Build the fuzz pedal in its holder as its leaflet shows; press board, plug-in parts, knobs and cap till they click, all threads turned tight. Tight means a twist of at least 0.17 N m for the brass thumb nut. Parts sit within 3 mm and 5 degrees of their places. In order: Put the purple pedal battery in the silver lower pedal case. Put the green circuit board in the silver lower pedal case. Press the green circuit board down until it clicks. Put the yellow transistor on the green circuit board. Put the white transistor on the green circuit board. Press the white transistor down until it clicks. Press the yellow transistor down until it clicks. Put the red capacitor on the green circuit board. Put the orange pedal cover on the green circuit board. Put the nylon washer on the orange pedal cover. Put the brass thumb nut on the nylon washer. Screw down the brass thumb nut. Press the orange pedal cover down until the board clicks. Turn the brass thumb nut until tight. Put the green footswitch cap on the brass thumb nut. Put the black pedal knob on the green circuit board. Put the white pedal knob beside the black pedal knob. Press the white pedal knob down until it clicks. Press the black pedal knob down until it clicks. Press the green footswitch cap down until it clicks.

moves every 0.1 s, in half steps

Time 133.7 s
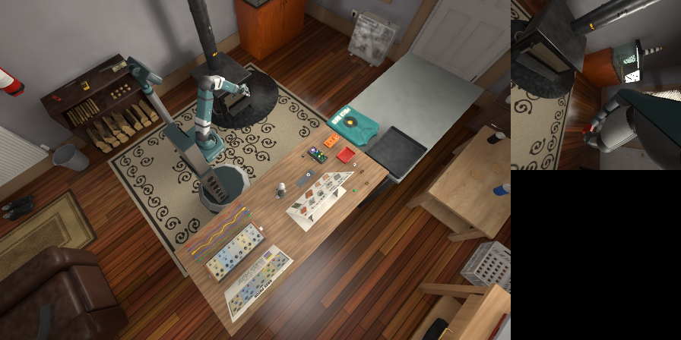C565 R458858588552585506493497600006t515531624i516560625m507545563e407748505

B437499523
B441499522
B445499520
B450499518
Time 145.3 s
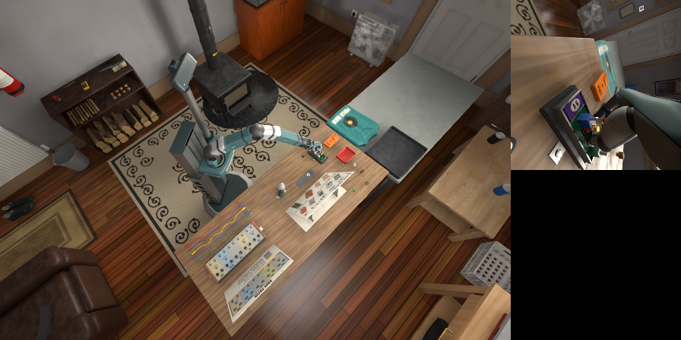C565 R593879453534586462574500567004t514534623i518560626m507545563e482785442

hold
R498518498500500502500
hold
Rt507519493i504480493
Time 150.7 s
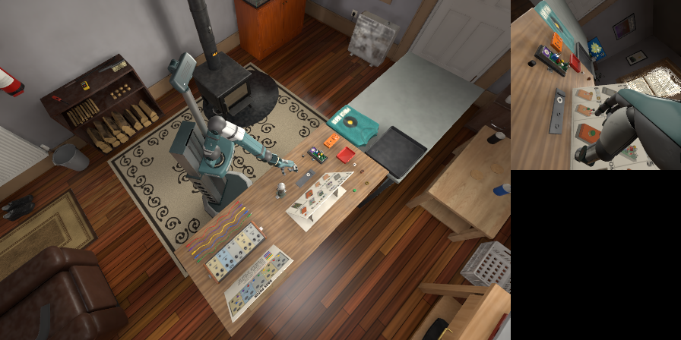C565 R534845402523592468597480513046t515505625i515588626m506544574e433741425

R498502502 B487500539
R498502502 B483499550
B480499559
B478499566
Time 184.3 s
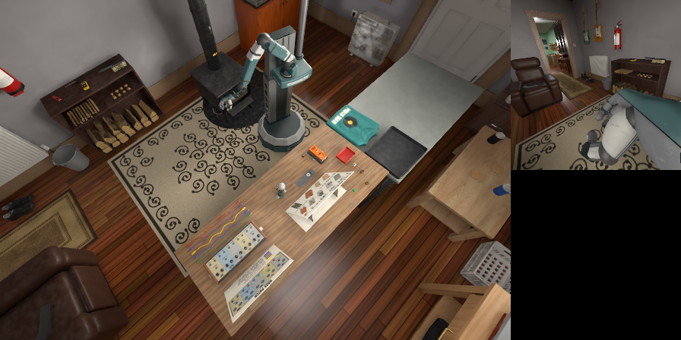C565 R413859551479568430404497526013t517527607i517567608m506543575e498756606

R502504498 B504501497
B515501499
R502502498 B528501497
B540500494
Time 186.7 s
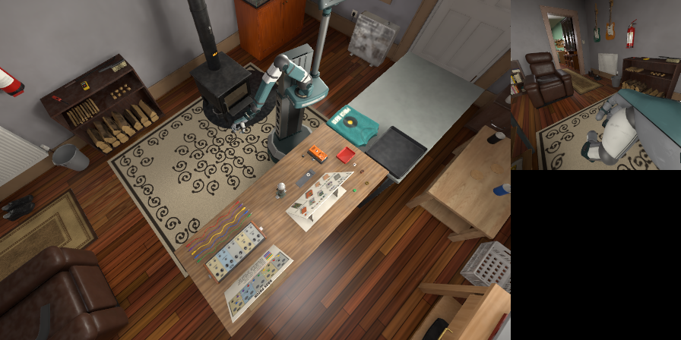C565 R442859491483572433402497521013t517527607i517567608m506543575e525755549

R553502415524468498500
R557502411522466500500
R561502411520466500500
R565504412518466500500
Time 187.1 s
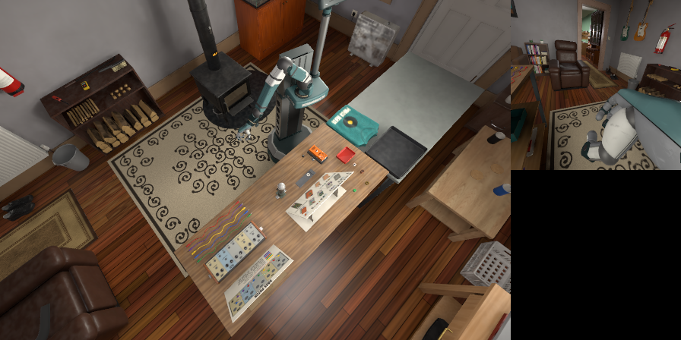C565 R455860474499583444400496496013t517527607i517567608m506543575e530755543

R567506416516466505500
R571512420515466507500
R576514423511468509500
R580516427509468509500
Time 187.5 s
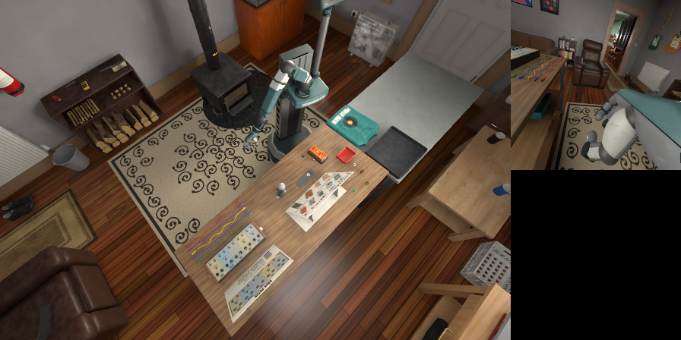C565 R470862457507589455405493471013t517527607i517567608m506543575e534756536

R580516427509468511500
R580516429509468511500
R582516431507468511500
R587516434507468511500
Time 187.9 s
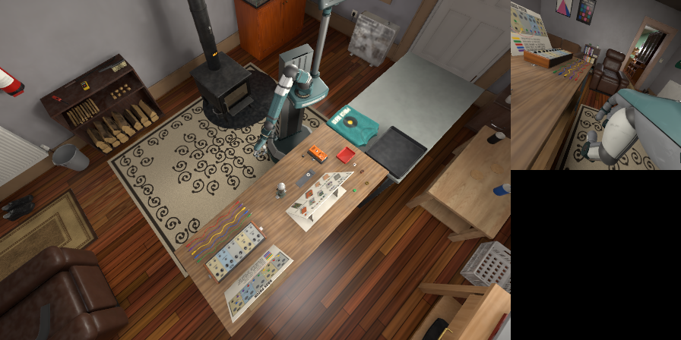C565 R487865443509592463415488448013t517527607i517567608m506543575e539758529

R589514440505468512500
R592516444505468512500
R596516448505468512500
R596516450505470512500
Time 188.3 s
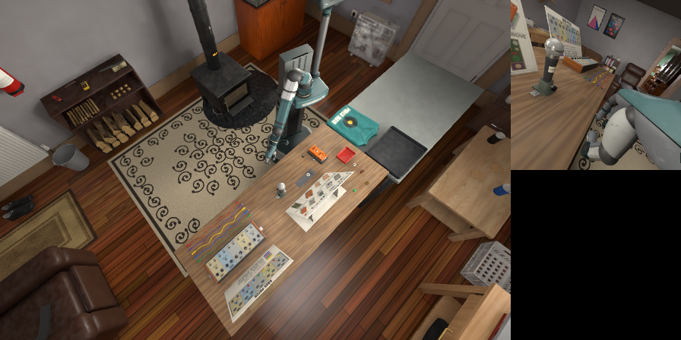C565 R506868431509595470432483429013t517527607i517567608m506543575e545760523

R596516452505470512500
R599518455507470511500
R599520457509470509500
R601524463511470509500
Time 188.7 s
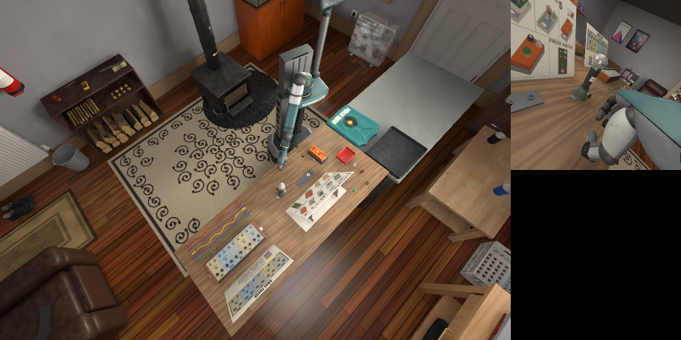C565 R526872422507597477452483414013t517527607i517567608m506543575e552762517

R602526469515468509500
R602526475517468509500
R602526475517470507500
R598528478517472507500
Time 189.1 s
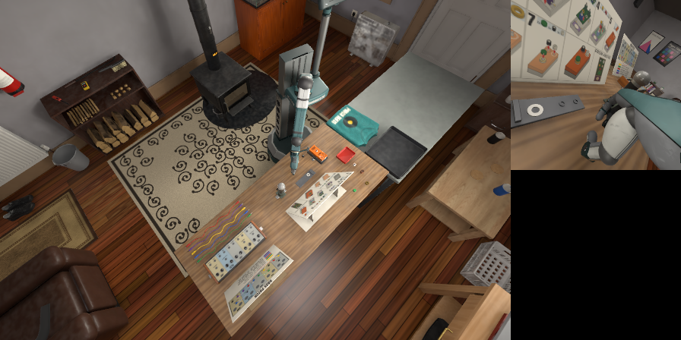C565 R548877417504599490474491404013t517527607i517567608m506543575e560766512

R592526478515472507500
R579522481511476507500
R563516487508482505500
R536510493506490501500
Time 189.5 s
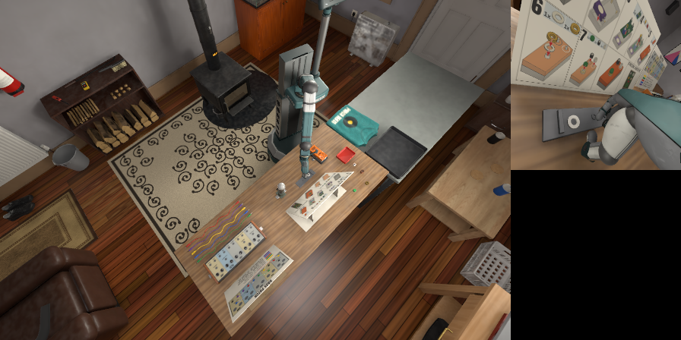C565 R564882414500600499492499400013t517527607i517567608m506543575e567770507

R514504497
hold
hold
R510508501498498500500
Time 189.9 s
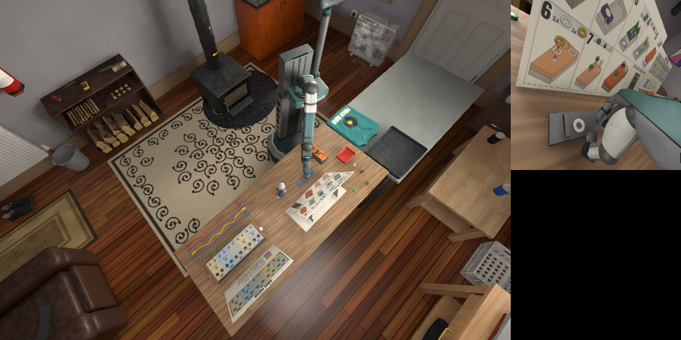C565 R566882413500600500494500400013t517527607i517567608m506543575e568771507

R518516502
R520520502500496500500
R520520502500496500500
R514516501
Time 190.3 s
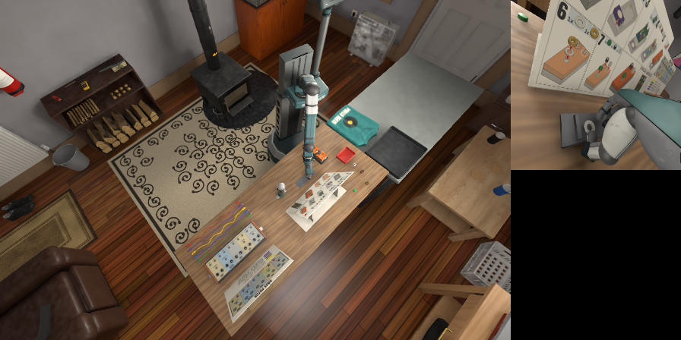C565 R570886414500600500496500400013t517527607i517567608m506543575e569772506

R506514499
R500512500
R500512500
hold
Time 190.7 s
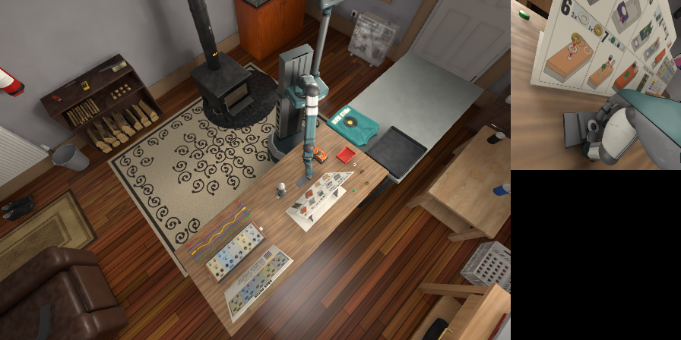C565 R570888414500600500496500400013t517527606i517567608m506543575e570774505

R500506500
hold
hold
Rt501499500
R498506502
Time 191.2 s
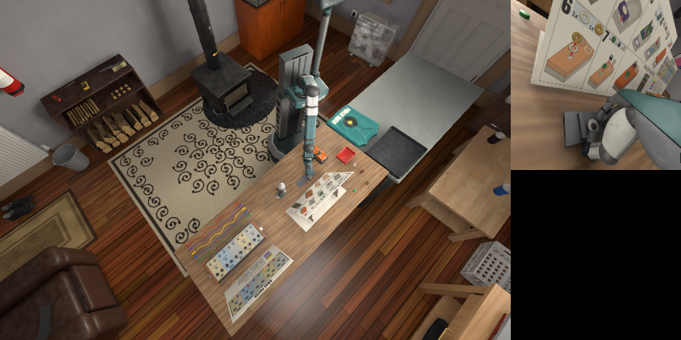C565 R570888414500600500496500400013t517527606i517567608m506543575e570774505

R498510502
R498510500t501499500
R500508500
R500508500i500500501
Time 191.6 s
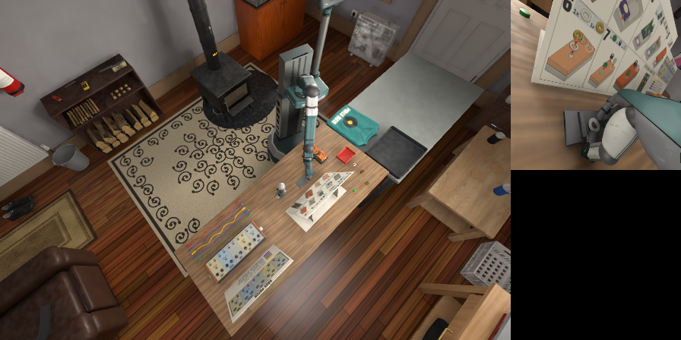C565 R570889414500600499496499400014t517526606i517567607m506543575e570774504

Rt501500501
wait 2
Rt501505500i501496501
Ri500496501
R500506500i500495500
Rt500503500i500495500
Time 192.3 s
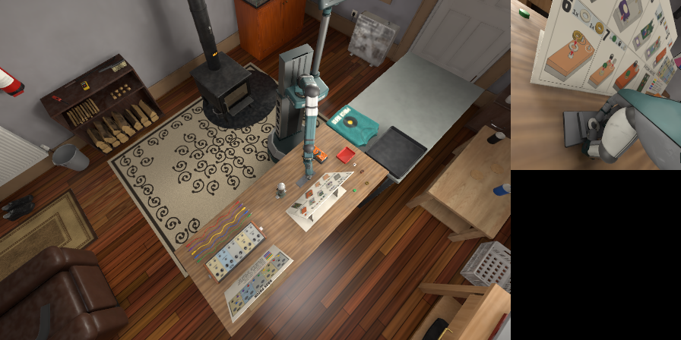C565 R570889414500600499496499400009t518530607i518564608m506543575e570774504

Rt500499500i500499500m500500499
Rt500501499i501497499m500500497
hold
Rt501503499i501496499m500500497
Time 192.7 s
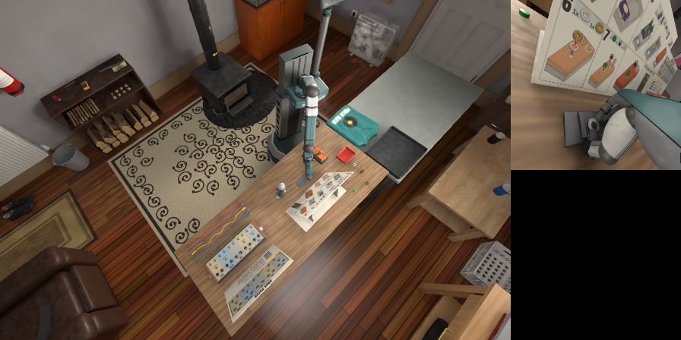C565 R570889414500600499496499400009t517530606i518564607m506543572e570774504

Rm500500497
Ri500496499m500500497
Rm500500497
R500498502
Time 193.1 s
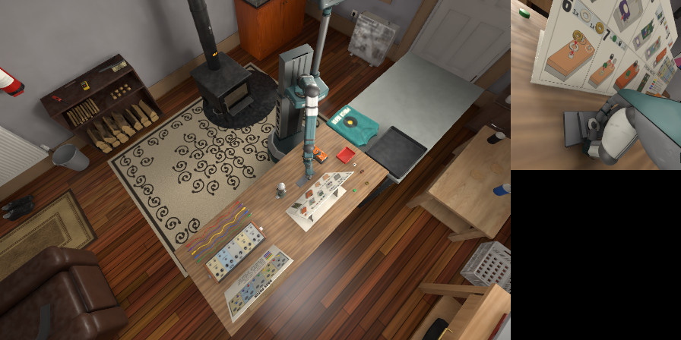C565 R570889414500600500496500400009t517530606i518564607m506543568e570774504

R498486502m500500497
R503472510492500501500
R511460529480498502500
R518452545472496500500m500501498
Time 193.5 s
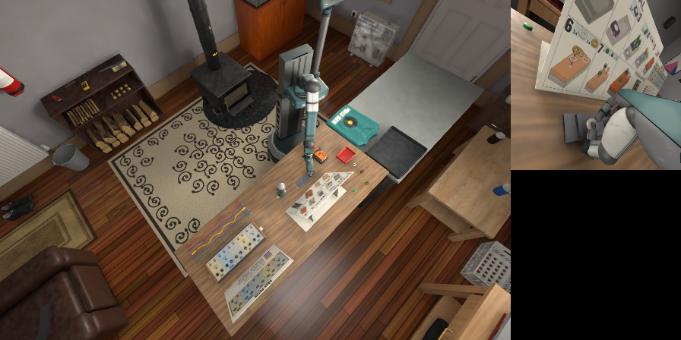C565 R572882418500599490497490401009t518530607i518563608m506543566e570769508

R525446556468496501500
R530448568470494501500
R535452579478494500500
R538462587492492499500
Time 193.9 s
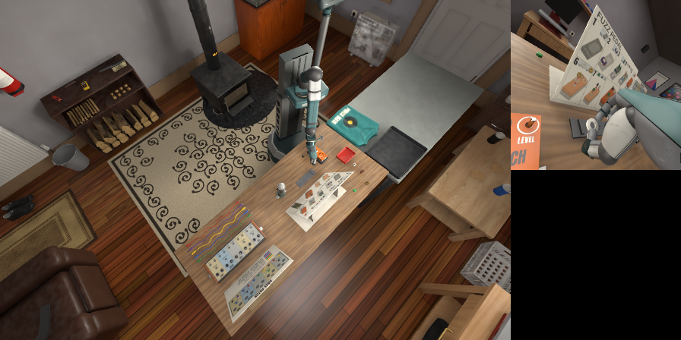C565 R578870433500596471501471404009t518530607i518563608m506544564e573756520

R540472591508492499500t500504498i501496499
R539486585520492500500
R534500573530492501500
R529512560534492501500
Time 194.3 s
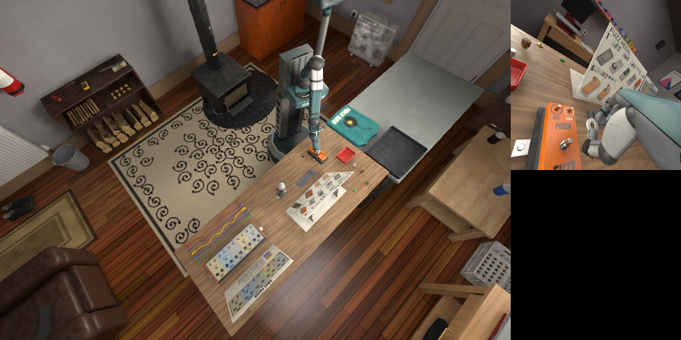C565 R585867450501599486507486401009t518530606i518563608m506544564e575747533

R522516548532494501500
R517514533524496502500
hold
hold
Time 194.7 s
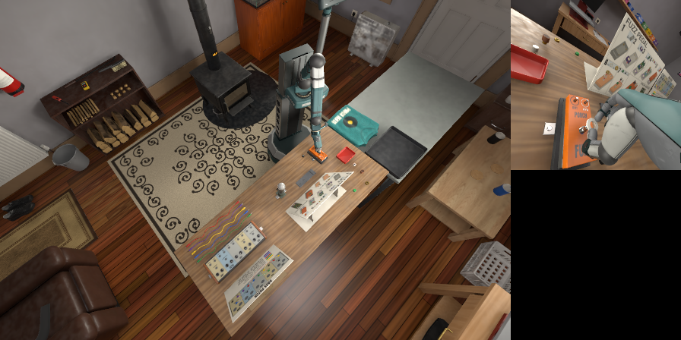C565 R588869457500600499510499400009t518530606i518563608m506544564e576746536

R502502500502500500500
hold
hold
R500512500
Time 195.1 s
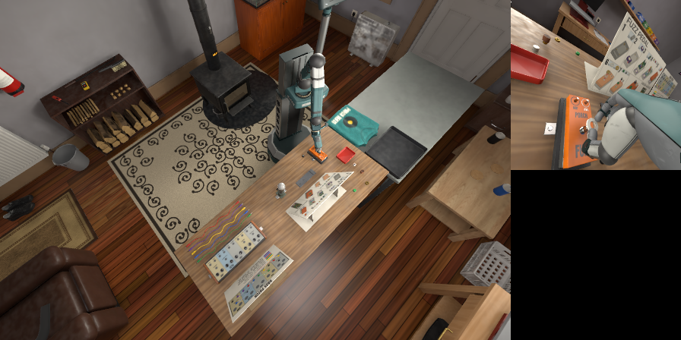C565 R588870457500600500510500400009t518530606i518563608m506544564e576746536

R500520500498498500500
R500524500
R500524502
R500516502
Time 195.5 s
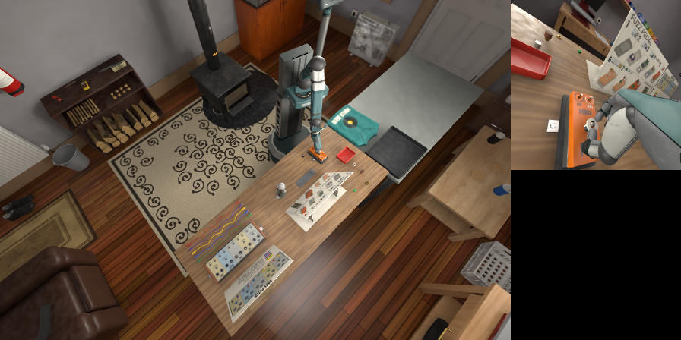C565 R588874457500600499510499401009t518530606i518563608m506544564e576748532

hold
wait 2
R500502500498500500500
R500502500498498500500
hold
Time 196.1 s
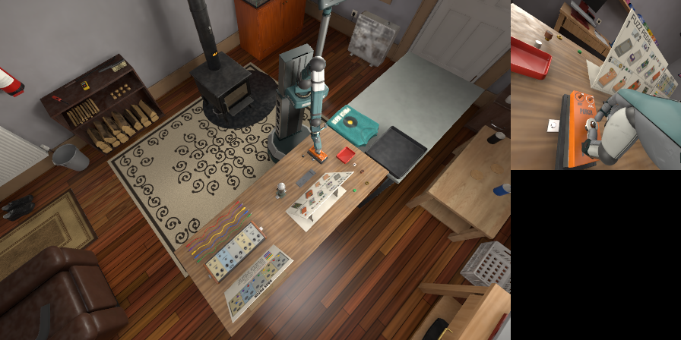C565 R588874457500600498511498401009t518530606i518563608m506544564e577748532

R500504500
R500504500500500500500
hold
hold
R500504498
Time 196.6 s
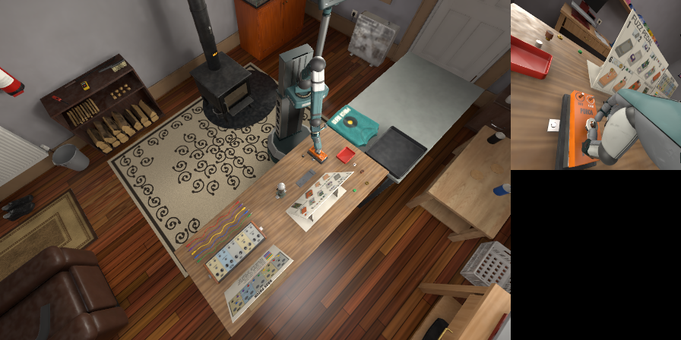C565 R588874457499600498511498401009t518530606i518563608m506544564e577748532

hold
hold
R500502502
hold
hold
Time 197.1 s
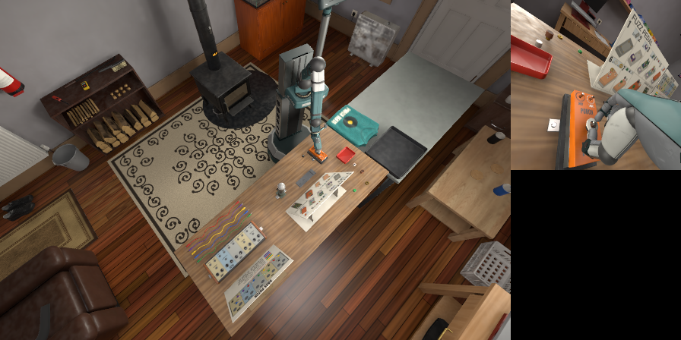C565 R588875457499600498511498401009t518530606i518563608m506544564e577748531

R500504500
hold
hold
hold
R500504500
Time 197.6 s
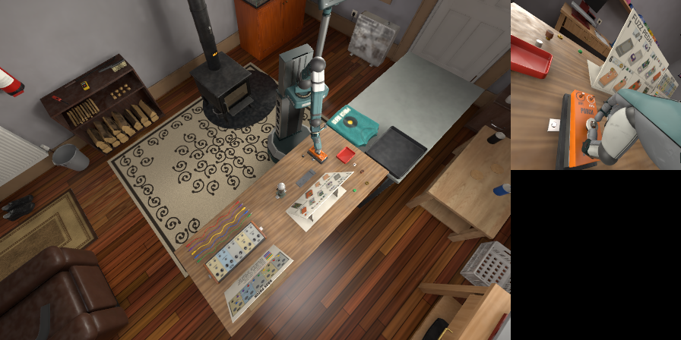C565 R588875457499600498511498401009t518530606i518563608m506544564e577748531

R500508500
R500512500
R500516500t499503499i500495497
R500514500
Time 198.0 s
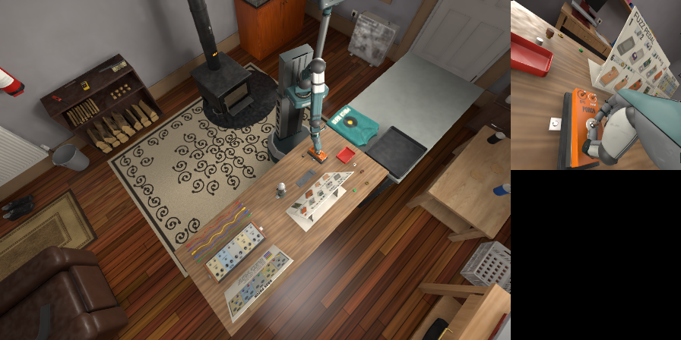C565 R588877457499600498511498401009t518530607i518563608m506544564e577749530

hold
hold
hold
Rt500502499i500498499
Rt501500500i500499500
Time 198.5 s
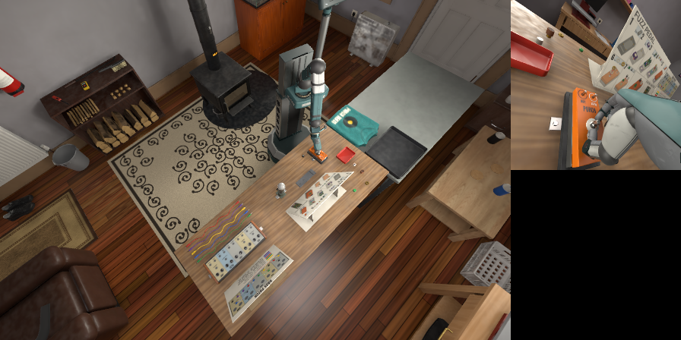C565 R588877457499600498511498401009t518530607i518563608m506544564e577750529

Rt500498500i500502500
Rt500497501i500503500
Rt499497500
Rm500499504
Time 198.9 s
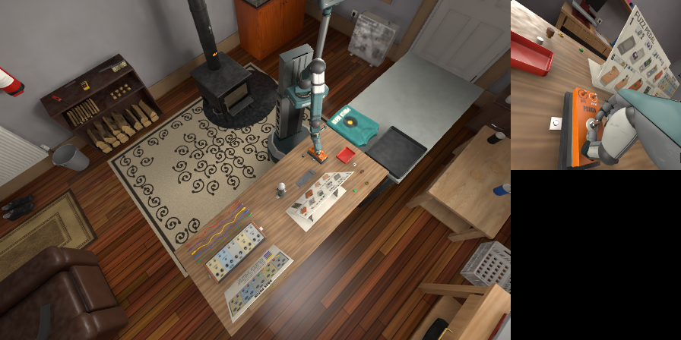C565 R588877457499600498511498401012t518528607i518565608m506544564e577750529

Rt500500499m500500506
Rm500500506
Rm500500506
hold
